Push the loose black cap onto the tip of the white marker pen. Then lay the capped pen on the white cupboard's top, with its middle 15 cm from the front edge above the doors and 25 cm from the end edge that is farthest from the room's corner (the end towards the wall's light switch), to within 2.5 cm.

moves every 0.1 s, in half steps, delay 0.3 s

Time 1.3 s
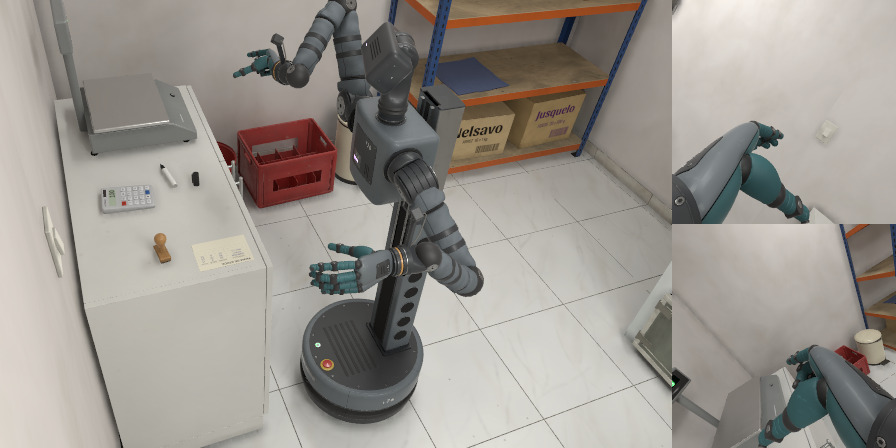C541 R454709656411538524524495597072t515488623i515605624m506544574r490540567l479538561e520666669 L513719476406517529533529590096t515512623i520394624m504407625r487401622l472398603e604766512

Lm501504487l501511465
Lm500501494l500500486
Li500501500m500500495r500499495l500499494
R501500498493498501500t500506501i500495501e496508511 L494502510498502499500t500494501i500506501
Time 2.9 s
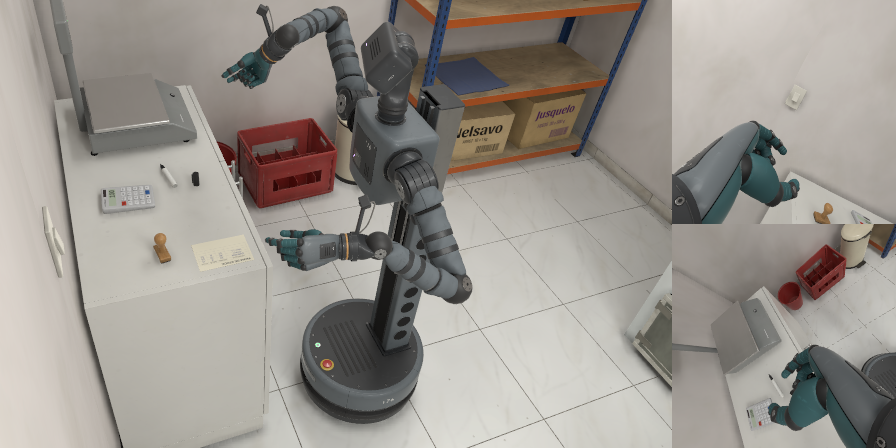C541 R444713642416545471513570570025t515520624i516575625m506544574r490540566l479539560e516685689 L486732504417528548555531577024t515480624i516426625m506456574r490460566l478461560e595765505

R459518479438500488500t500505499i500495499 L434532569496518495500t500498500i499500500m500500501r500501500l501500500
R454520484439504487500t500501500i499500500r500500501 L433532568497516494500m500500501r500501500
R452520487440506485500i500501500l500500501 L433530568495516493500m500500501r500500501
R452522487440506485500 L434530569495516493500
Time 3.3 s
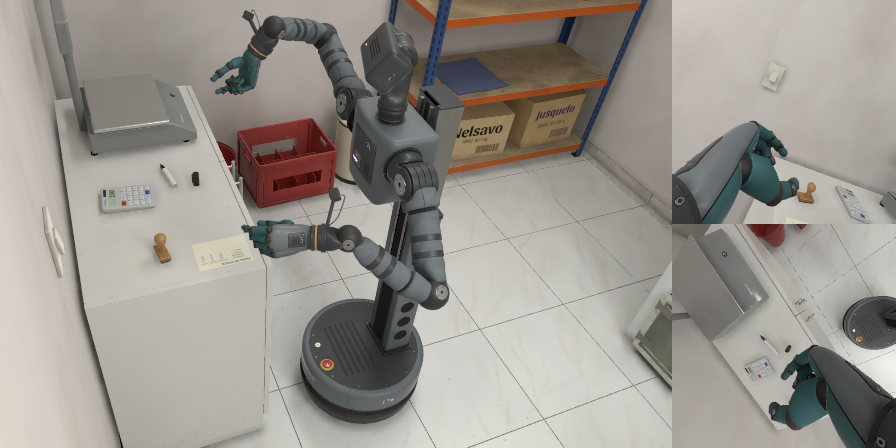C541 R436715636420530448516594531023t515521624i515573625m506544574r490540566l479539559e511701695 L471739520426534557567531568019t515477624i516430625m506457574r490460566l479461559e581767500

R455522486440508485500t500499500 L434530569495518493500
R460522489441510487500 L433530568495518493500
R466524490441510487500 L433530566494516494500
R473528492439512487500 L433530568494516494500
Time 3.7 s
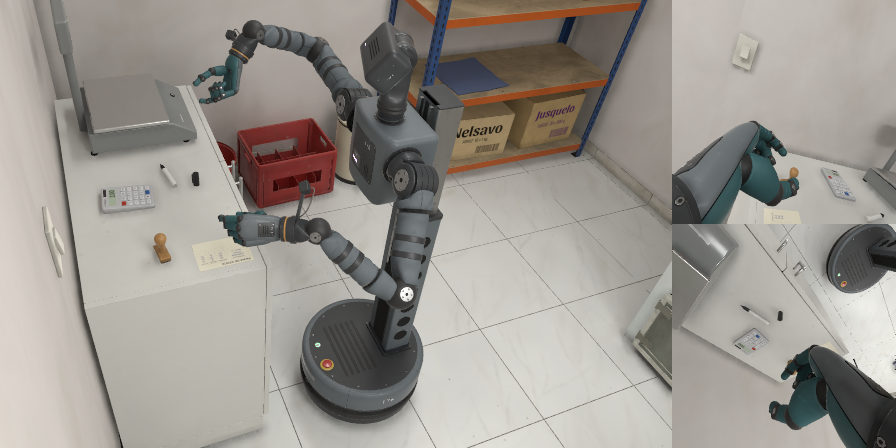C541 R425720632420513441528595484022t515522624i515573625m506544574r490540567l479539560e506713696 L456746536436540565576529558022t515479624i515428625m506457575r490460567l479461560e563771503

R476526494441514487500e498584492 L433530568497516494500
R479526493441514487500e501582487 L433530568497516494500
R482526492440514489500e504582481 L434530569495518493500
R486526492440516489500e509578480 L434530569495518493500
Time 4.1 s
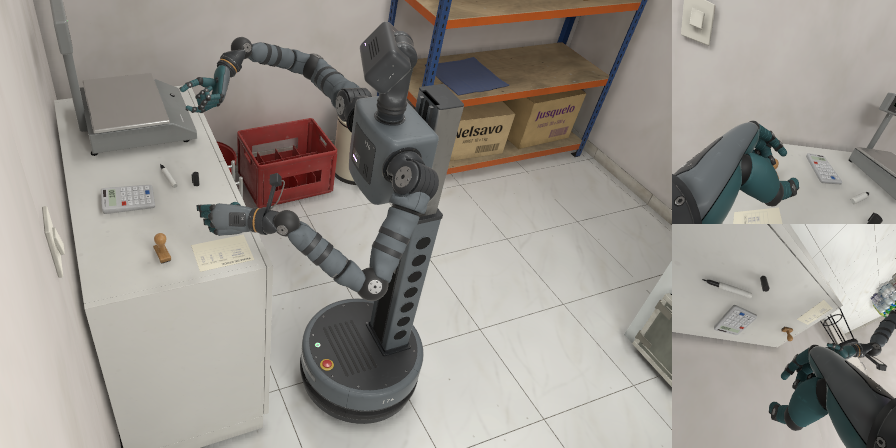C541 R416725630416496447533574441023t515521624i515573625m506544574r490540567l479539560e504727696 L441753551447546571585528546022t515479624i515428625m506457575r490460567l479461560e546771509

R490522494442518488500e513570480 L433530568497516494500
R496520495444522489500 L437526563496514495500
R505518496445526488500 L443524557496514495500
R511516497445530488500 L453520547497512496500
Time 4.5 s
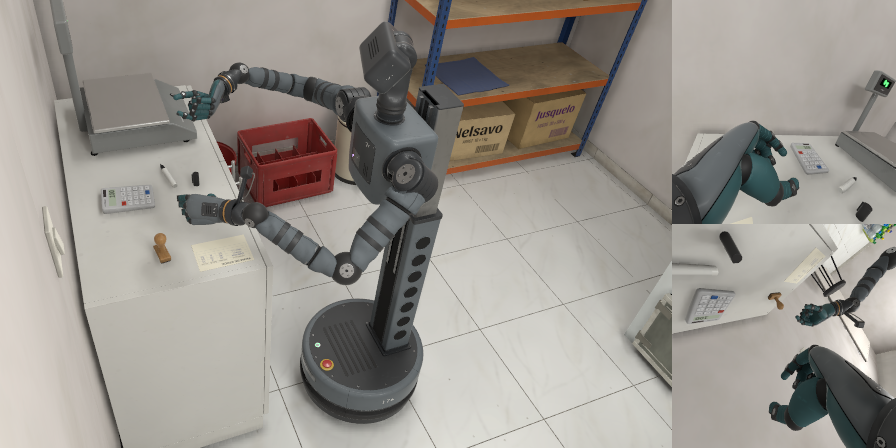C541 R411730630409483463529536411023t515521624i515573625m506544574r490540567l479539560e506745692 L426761567460551576592524532022t515479624i515428625m506457575r490460567l479461560e530767516

R510516499448532487500 L467514534497508496500
R509520496453534485500 L481506522
R511526497461534480500e495466518
R512534495469536474500e477452517
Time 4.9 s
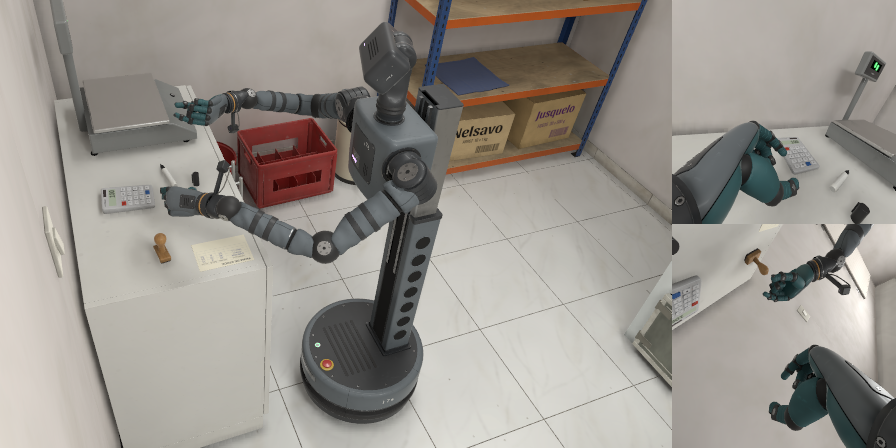C541 R411735630402482491511493401023t515521624i515573625m506544574r490540567l479539560e512757689 L415766579470555578595521522022t515479624i515428625m506457575r490460567l479461560e517759526

R509548496477540464500
R508554498489538457500
R506554494513530452500 L503500499
R503550490528520449500
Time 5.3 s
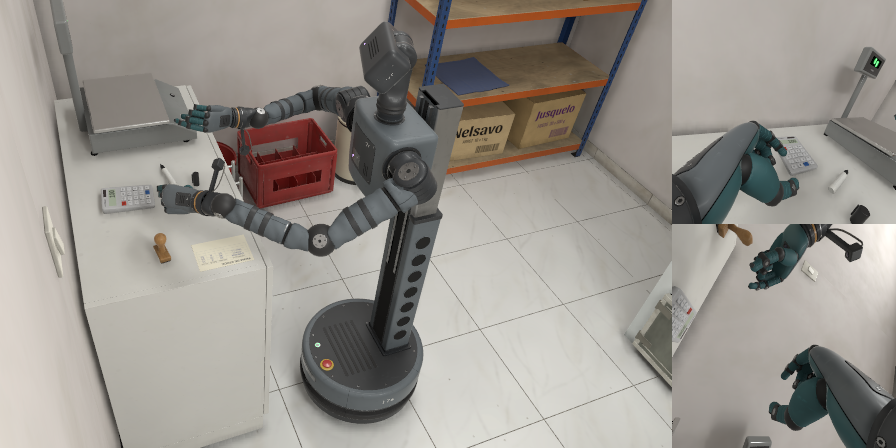C541 R412743630402501520481467408023t515521624i515573625m506544574r490540567l479539560e511752692 L413767581470556578595521521022t515479624i515428625m506457575r490460567l479461560e514757530

R502546485535512449500
R504544481535500449500
R509544484524484449500
R515544490507470451500
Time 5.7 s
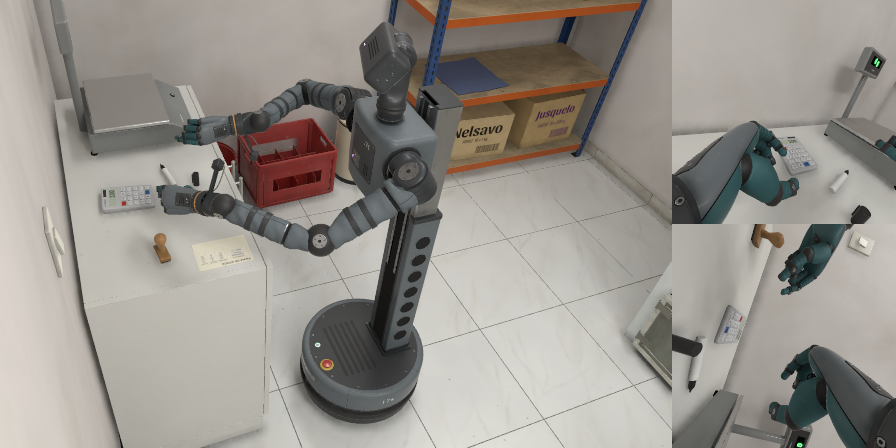C541 R413756630415531542453489412023t515521624i515573625m506544574r490540567l479539560e500745689 L413767581470555578595521521022t515479624i515428625m506457575r490460567l479461560e514757530

R519540495488462456500
R519536499478460462500
R518532501475464468500
R514526499476468473500
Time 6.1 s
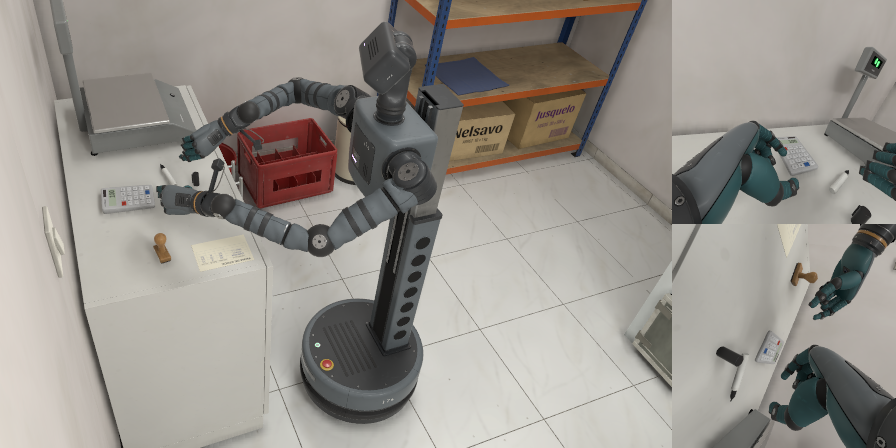C541 R415767626424555535469517407023t515521624i515573625m506544574r490540567l479539560e494743686 L413767581470555578595521522022t515479624i515428625m506457575r490460567l479461560e514757530

R510520499480474478500
R508514498486480483500
R508506498493490492500
hold
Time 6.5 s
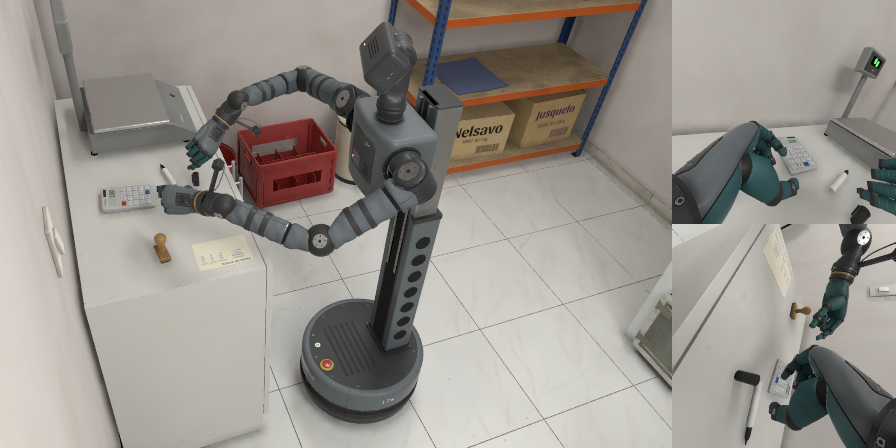C541 R418774626434575506497504400023t515521624i515573625m506544574r490540567l479539560e498735691 L413767581470555578595521521022t515479624i515428625m506457575r490460567l479461560e514757530

hold
hold
hold
hold
R504498497 L507496499
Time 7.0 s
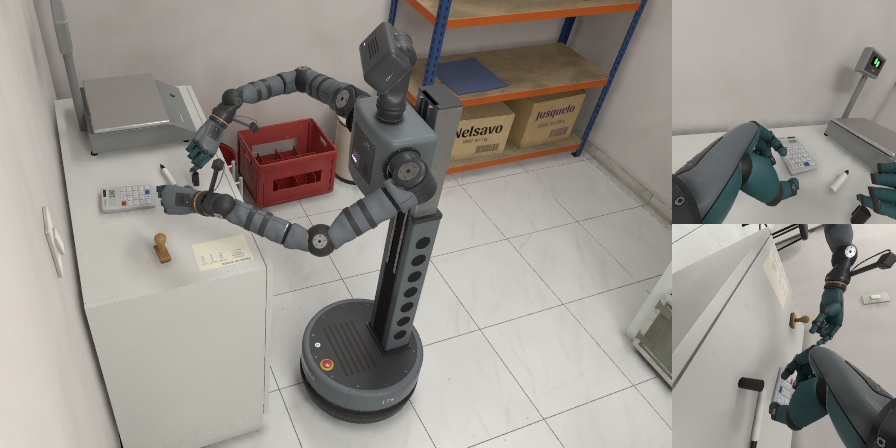C541 R419776625438579498503500400023t515521624i515573625m506544574r490540567l479539560e498736691 L413767581470555578595521522022t515479624i515428625m506457575r490460567l479461560e514757530

R506498497
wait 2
R503500499
R504506500
R507512499
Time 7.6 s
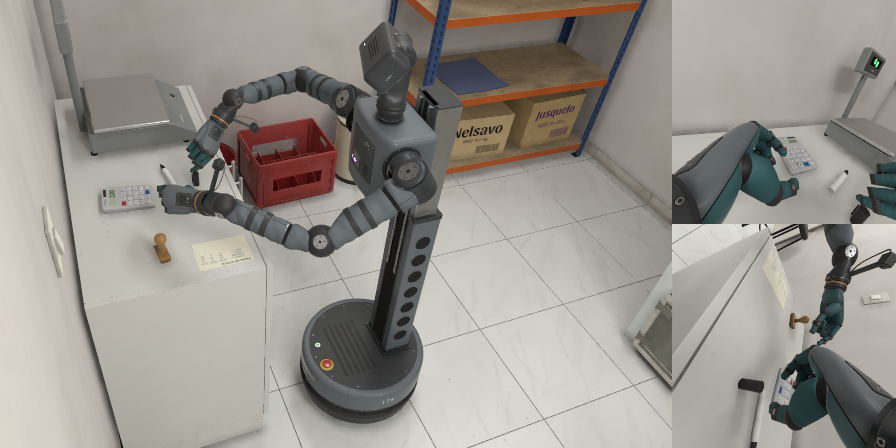C541 R420776625438579498503500400023t515521624i515573625m506544574r490540567l479539560e498735691 L413767581470555578595521521022t515479624i515428625m506457575r490460567l479461560e514757529

R507518499
R507522499
R507524499
R505526498t500503500i500498500
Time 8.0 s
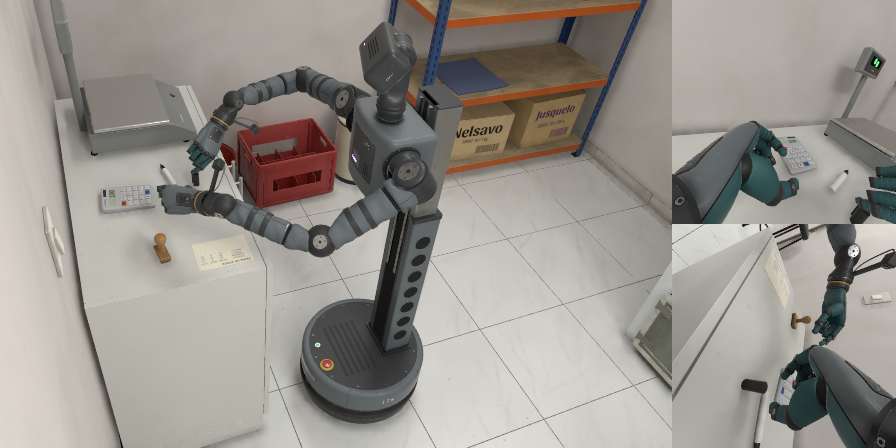C541 R420778625438579498503500400023t515521624i515573625m506544574r490540567l479539560e498735691 L413767581470555578595521521022t515479624i515428625m506457575r490460567l479461560e514757529

R503524499t500505500i500496500
R503520499
R503514499t500504500i500496500
R503510499t500504500i500496500
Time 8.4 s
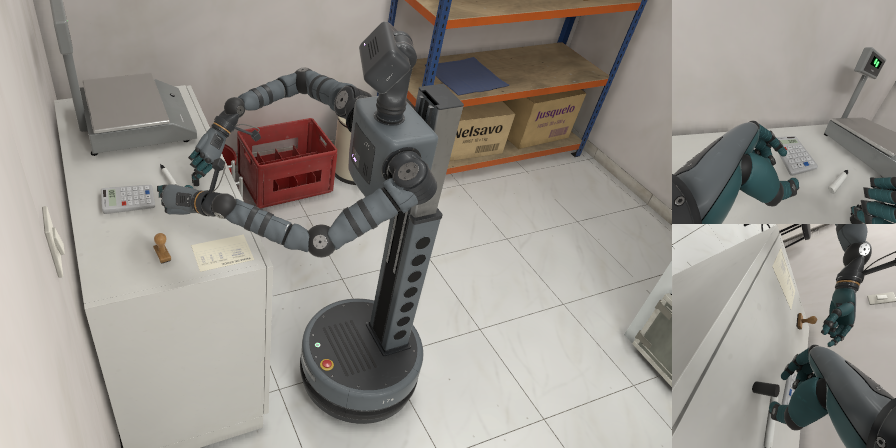C541 R421784625439579498503500400021t515522624i516572625m506544574r490540567l479539560e498737691 L413767581470555578595521521022t515479624i515428625m506457575r490460567l479461560e514757529

R503504499500498500500
Rt500504500i500496500
Rt500504500i500496500
Rt500504500
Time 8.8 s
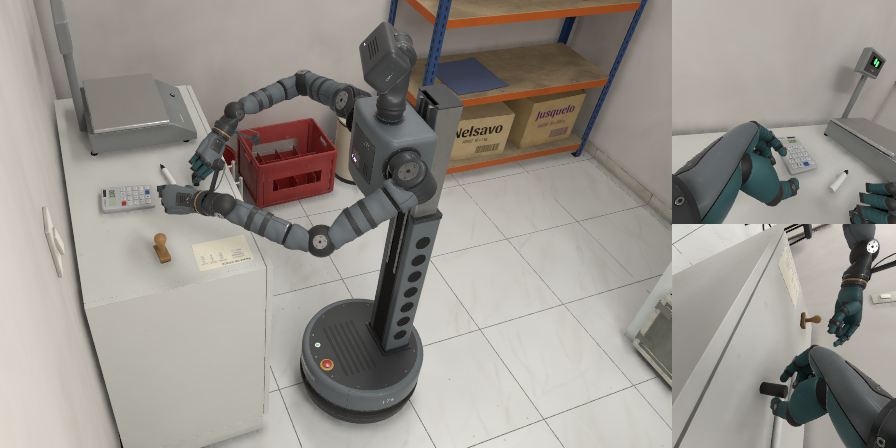C541 R421787625438579498503500400013t515528624i516567625m506544574r490540567l479539560e498738690 L413767581470555578595521521022t515479624i515428625m506457575r490460567l479461560e514757529

Rt500504500i500496500
Rt500504500i500496500
Rt500503499i500497499r500500499l500500499
Rt501508497i501492497m500500498r500500497l500500498
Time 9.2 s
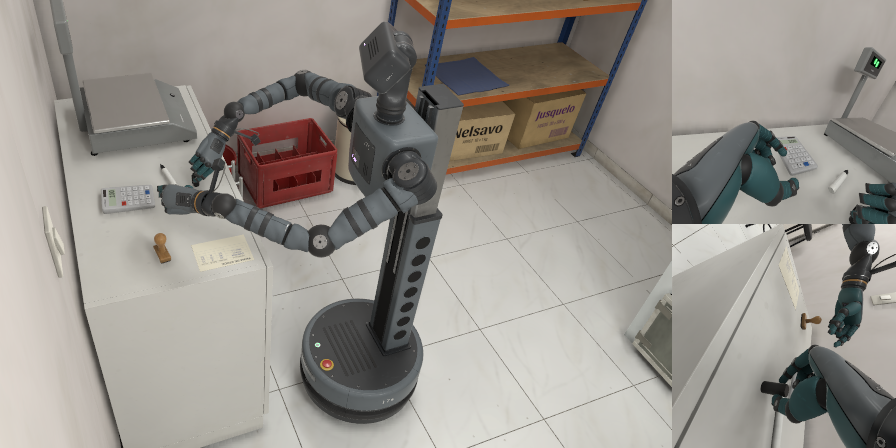C541 R421787625439579497504500400007t515532624i516564625m506544574r490540567l479539560e498738690 L413767581470555578595521521022t515479624i515428625m506457575r490460567l479461560e514757529

Rt501513495i502487495m500500497l501500497
R503492499m500500497r500500497
R504482497500502500500t501513496m500500497r500500497l501501497
R502470497497502498500m500500497r500500497
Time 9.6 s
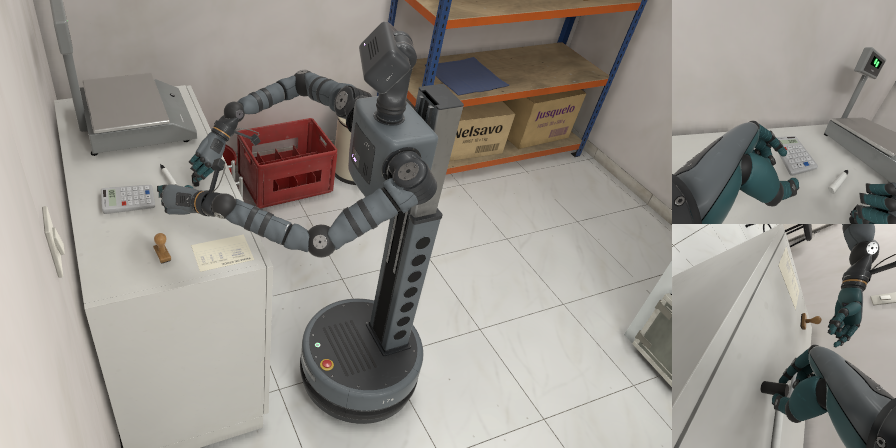C541 R421787625439579497504500400005t515533624i516562625m506544573r490540565l478539559e498738690 L413767581470555578595521521022t515479624i515428625m506457575r490460567l479461560e514757529

R501460494494504494500m500500497r500500497l501500498
R494456485482514483500m500500497r500500497l500500498
R489458475468524471500
R484470471460530464500m500500497r500501497l500500498
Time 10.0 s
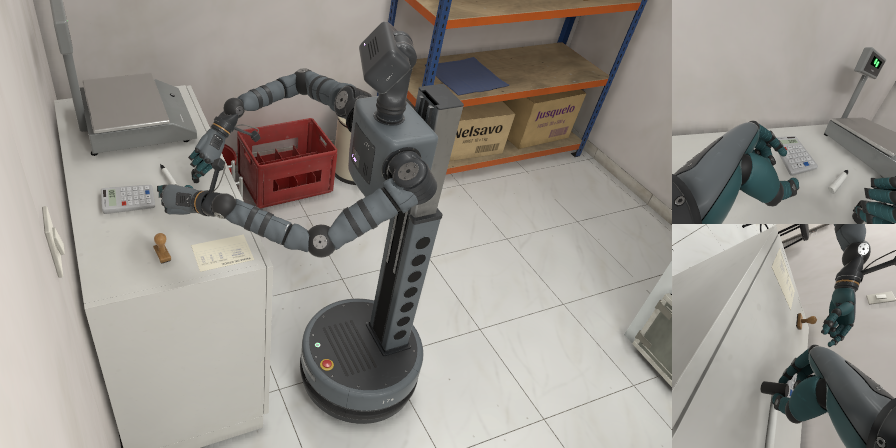C541 R420782625440580497503498400005t515533624i516561625m506544569r490540561l479540555e498737691 L413767581470555578595521521022t515479624i515428625m506457575r490460567l479461560e514757529

R483482470459530463500
R483488470459530463500m500500497l500501498 L504498500
R485490469460530461500m500501498r499501499
R485490469459530463500
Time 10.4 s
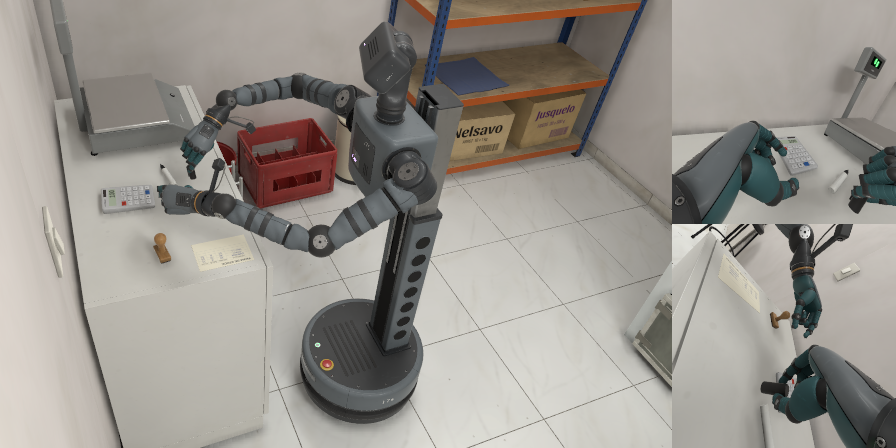C541 R418775619457589486481476405005t515533624i516561625m506544566r491541558l479540553e495740688 L413767581470555578595521522022t515479624i515428625m506457575r490460567l479461560e514757529

R484490471459532463500
R486492472460532461500m500500499r500501499l500501499
R486492472459532463500
R487492470459530463500
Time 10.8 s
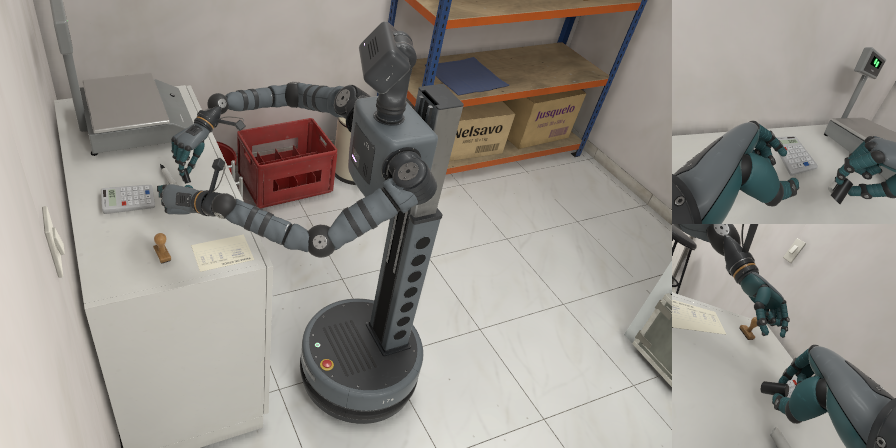C541 R414773612479591464451458424005t515533624i516561625m506545563r490542557l478541551e492745683 L413767581470555578595521522022t515479624i515428625m506457575r490460567l479461560e514757529

R489492471460530464500
R490494474462528465500
R490496476466526470500
R493496480474520476500e493502492
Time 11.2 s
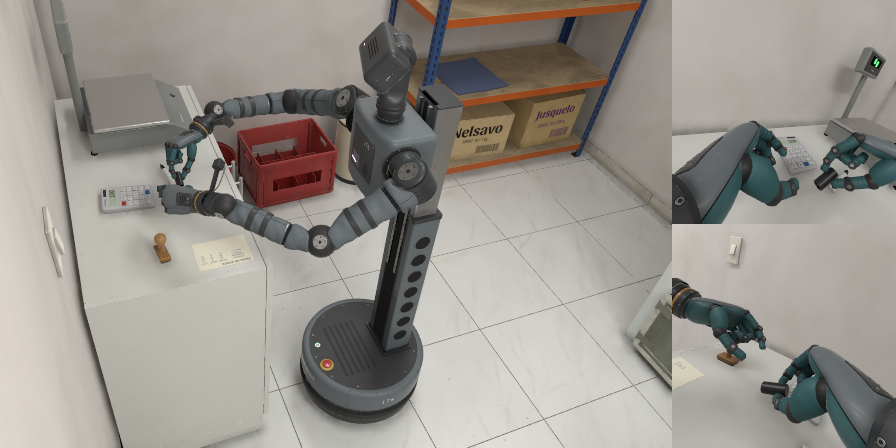C541 R411771604493579440423457452005t515533624i516561625m506545563r490542556l478542550e490749679 L413767581470555578595521522022t515479624i515428625m506457575r490460567l479461560e514757529

R497496485482514483500
R499496493491508491500
hold
hold
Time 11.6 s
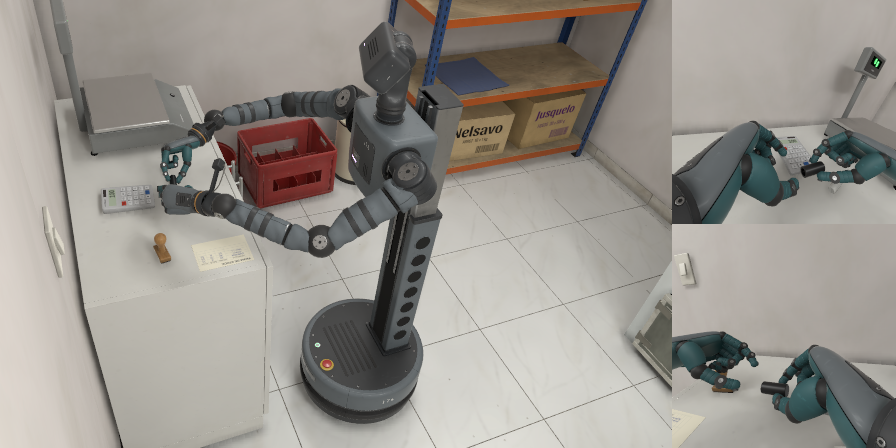C541 R409770599496565424409467476005t515533624i516561625m506545562r490542556l478542550e489751677 L413767581470555578595521522022t515479624i515428625m506457575r490460567l479461560e514757529

L503500506
L501504514
L498506520502498501500
L499506522
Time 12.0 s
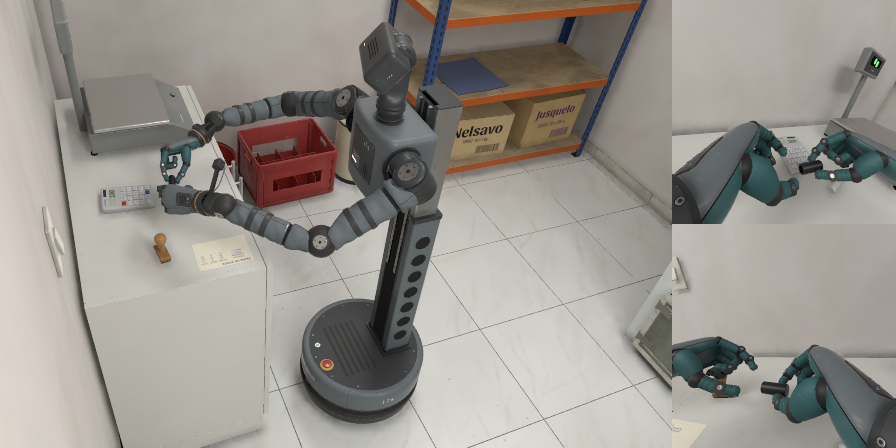C541 R409770598497563422408469479005t515533624i516561625m506545562r490542556l478542550e489750677 L413767581470555578595521522022t515479624i515428625m506457575r490460567l479461560e514757529

L498506524500498500500e489490515
L496508523e487484511
L497506521500498500500e488486514
L498504520t500497500i500503500e489488515
